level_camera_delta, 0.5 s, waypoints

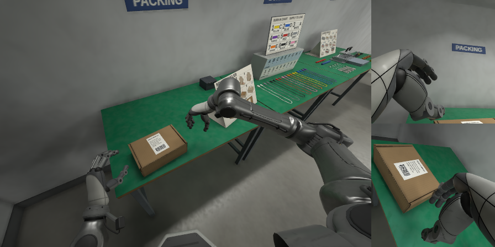R 59 466 439, 5 100 -5, -90 7 44, 54, tips 13 16 134, 25 85 135, 7 86 135, -12 86 131. L -243 451 252, 24 34 91, 50 76 -41, 53, tips 13 -16 134, 25 -85 135, 7 -85 135, -12 -86 131. Base. Head -8 45. Camera 1450, 0 71 71, 100 0 0

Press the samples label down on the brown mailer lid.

R558503506506552504500t500500500i500500500m500500500r500500500 L500500500500500500501t500500500i500500500m500500500r500500500 B500500500
